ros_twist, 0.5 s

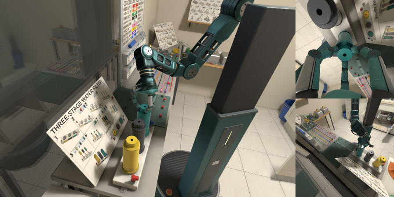R -22 433 202, 0 0 -100, 100 5 0, 39, tips 0 -28 153, 24 14 152, -24 14 152. Base. Camera -634 664 697, 77 -30 -56, -31 -95 9

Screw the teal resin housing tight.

twist: {linear: {x: 0.001, y: 0.000, z: -0.002}, angular: {x: -0.01, y: 0.00, z: -1.42}}
gripper: {position: 0.019}
thumb: {thumb_x: 0.000, thumb_y: 0.035, thumb_z: -0.015}
index: {index_x: -0.041, index_y: -0.024, index_z: -0.021}
middle: {middle_x: 0.043, middle_y: -0.024, middle_z: -0.022}
cmd_vel: {linear: {x: 0.000, y: 0.000}, angular: {z: 0.000}}
